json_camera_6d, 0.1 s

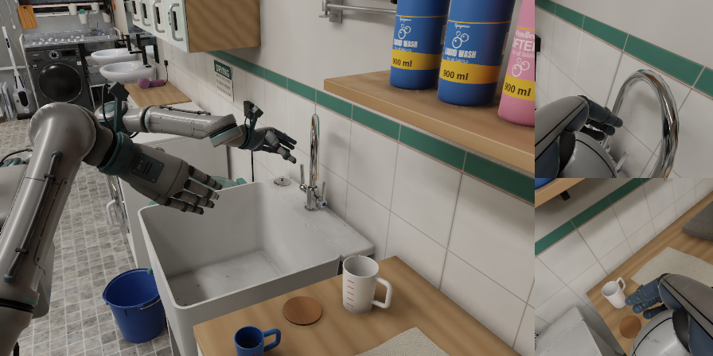R -138 -4 738, 18 14 97, 88 42 -22, 93, tips 15 -10 122, 21 103 119, 4 105 123, -13 105 119, -28 101 98. L 68 -75 1162, 84 51 18, -7 43 -90, 93, tips 15 10 122, 21 -103 119, 4 -105 123, -13 -106 119, -28 -102 98. Camera 1593, -3 -90 -44
{"right": {"position": [-0.138, -0.004, 0.738], "rotation": [0.439, -0.897, 0.046, 0.880, 0.419, -0.224], "gripper": 0.093, "thumb": [0.015, -0.010, 0.122], "index": [0.021, 0.103, 0.119], "middle": [0.004, 0.105, 0.123], "ring": [-0.013, 0.105, 0.119], "little": [-0.028, 0.101, 0.098]}, "left": {"position": [0.068, -0.075, 1.162], "rotation": [0.539, -0.742, -0.399, -0.068, 0.434, -0.898], "gripper": 0.093, "thumb": [0.015, 0.010, 0.122], "index": [0.021, -0.103, 0.119], "middle": [0.004, -0.105, 0.123], "ring": [-0.013, -0.106, 0.119], "little": [-0.028, -0.102, 0.098]}}

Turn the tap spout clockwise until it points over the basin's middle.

{"right": {"position": [-0.137, -0.004, 0.738], "rotation": [0.440, -0.897, 0.046, 0.880, 0.419, -0.224], "gripper": 0.093, "thumb": [0.015, -0.010, 0.122], "index": [0.021, 0.103, 0.119], "middle": [0.004, 0.105, 0.123], "ring": [-0.013, 0.105, 0.119], "little": [-0.028, 0.101, 0.098]}, "left": {"position": [0.077, -0.069, 1.164], "rotation": [0.539, -0.742, -0.399, -0.068, 0.434, -0.898], "gripper": 0.091, "thumb": [0.015, 0.003, 0.122], "index": [0.021, -0.097, 0.121], "middle": [0.004, -0.098, 0.123], "ring": [-0.013, -0.099, 0.119], "little": [-0.028, -0.097, 0.101]}}
